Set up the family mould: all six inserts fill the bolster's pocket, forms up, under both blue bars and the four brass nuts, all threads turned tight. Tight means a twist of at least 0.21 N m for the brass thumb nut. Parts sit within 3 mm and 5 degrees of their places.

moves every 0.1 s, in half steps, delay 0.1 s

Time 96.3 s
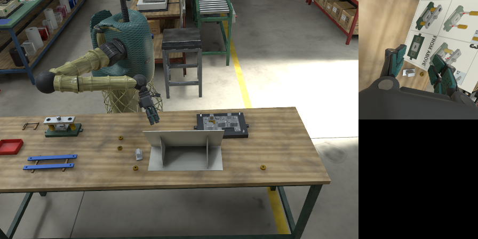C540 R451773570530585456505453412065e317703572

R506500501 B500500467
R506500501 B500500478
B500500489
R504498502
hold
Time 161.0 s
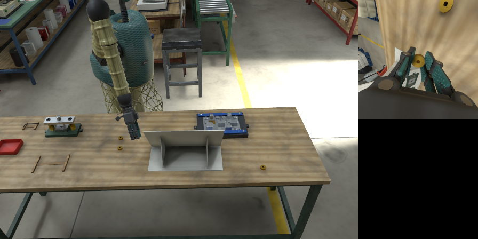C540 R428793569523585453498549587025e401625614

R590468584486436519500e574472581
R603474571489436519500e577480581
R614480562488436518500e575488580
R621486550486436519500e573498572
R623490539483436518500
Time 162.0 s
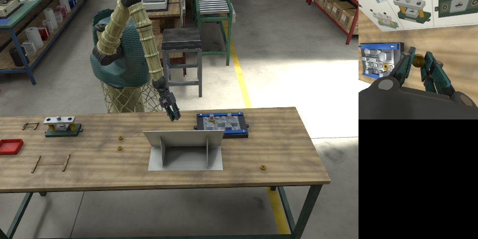C540 R486787594533590473410539520025e434624645

R615520490519454545500e505566394
R611526480522458541500e530586402
R612536478520460535500e548606409
R589542476512468523500
R559542476507480510500
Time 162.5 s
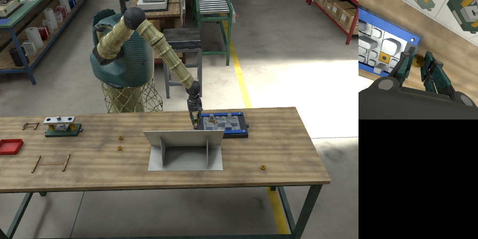C540 R517795591502600498402502483025e439643620

R528526484501490502500
hold
R501498502499500498500
hold
hold
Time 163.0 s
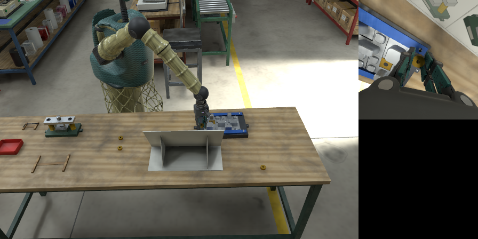C540 R522800588500600499403500476025e444654614

R501502497
R501504494
R502504492
R501504490
R501506490
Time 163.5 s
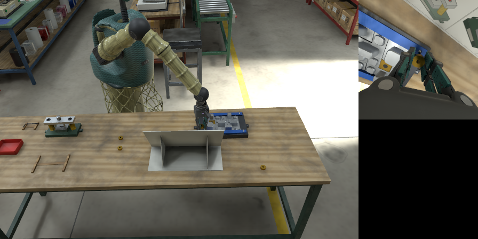C540 R523801586500600499403500476025e445655613

R503506491
R503506493
R501508494
R499510498
R500510500
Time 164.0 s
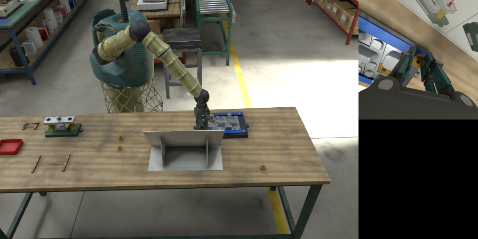C540 R523803584500600499403500476025e445657612

R500510500
R500510500
R501512502
R500510500
R500506500
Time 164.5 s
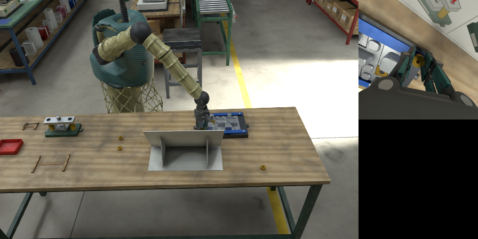C540 R523806584500600500403500476025e446659611

hold
hold
R500500500500546500505
R500502500500590500500
R501502502500608500500
R501504502500610500500e546492563
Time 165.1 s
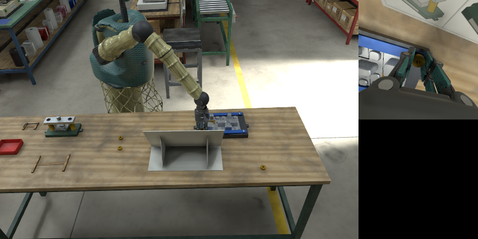C540 R523806584500600500402500518025e451657618

R500504500500608500500
R500504500500604500500
R500504500500604500500
R500504500500604500500e544506564
R500504500501604502500
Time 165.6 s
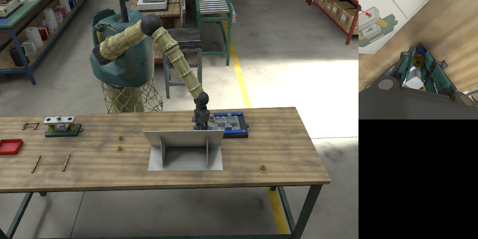C540 R523806584501600500452501588025e460657630

R501504502501602502500
R501504502501598502500
R501504502500594500500
R500504500500592500500e521512529
R500504500500590500500e508506509
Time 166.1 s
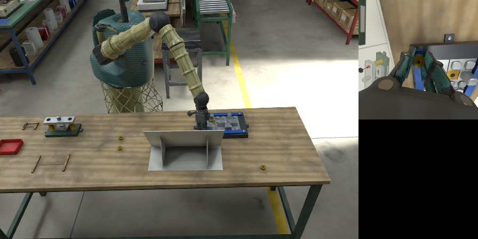C540 R523806584501600499549500587025e470659646

R500504500500590500500e505504504
R500504500502590499500e504504502
R501504502502590499500e502504499
R501504502502590499500e501504497
R501504502502590499500e500502496
